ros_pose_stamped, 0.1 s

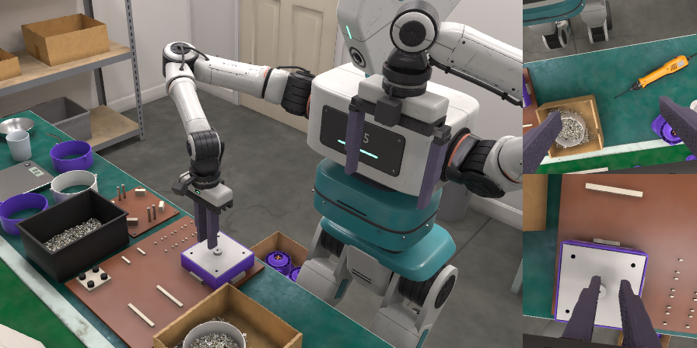R 360 -246 101, 1 0 -100, 2 -100 0, 25. L 321 169 448, 0 0 -100, 0 100 0, 128. Base. Camera 997 519 928, -61 -57 -54, -69 72 3
right_pose: {position: {x: 0.3599, y: -0.2461, z: 0.1013}, orientation: {x: -1.000, y: -0.010, z: -0.003, w: 0.000}}
right_gripper: {position: 0.0251}
left_pose: {position: {x: 0.3209, y: 0.1691, z: 0.4481}, orientation: {x: 0.000, y: 1.000, z: 0.000, w: 0.000}}
left_gripper: {position: 0.1280}
base: {forward: 0.0000, left: 0.0000, turn_left: 0.000}

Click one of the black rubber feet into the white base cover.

right_pose: {position: {x: 0.4070, y: -0.2770, z: 0.0993}, orientation: {x: -1.000, y: -0.010, z: -0.002, w: 0.000}}
left_pose: {position: {x: 0.3218, y: 0.1686, z: 0.4482}, orientation: {x: 0.000, y: 1.000, z: 0.000, w: 0.000}}
